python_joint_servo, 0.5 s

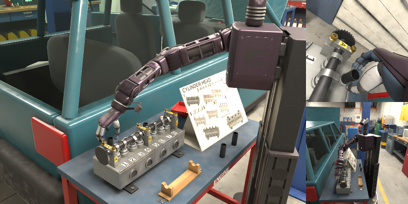R joints 71 -9 -95 55 58 -44 30, 541 211 959, 0 0 -100, 70 71 0, 38, tips 12 13 105, 20 64 105, 6 65 106, -8 34 55, -18 33 50. Torso joints 789. Base. Camera 214 1143 1559, 16 -90 -41, -98 -18 2
arm.servo_j([1.243, -0.150, -1.665, 0.964, 1.013, -0.765, 0.525])
arm.gripper.move(0.038)
arm.move_thumb(0.012, 0.013, 0.105)
arm.move_index(0.020, 0.064, 0.105)
arm.move_middle(0.006, 0.065, 0.106)
arm.move_ring(-0.008, 0.034, 0.055)
arm.move_little(-0.018, 0.033, 0.050)
torso.move(0.789)
base.move(0.000, 0.000, 0.000)

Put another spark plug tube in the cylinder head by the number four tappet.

arm.servo_j([1.361, 0.088, -1.594, 1.352, 1.064, -0.905, 0.535])
arm.move_thumb(0.012, 0.014, 0.105)
arm.move_little(-0.018, 0.033, 0.049)
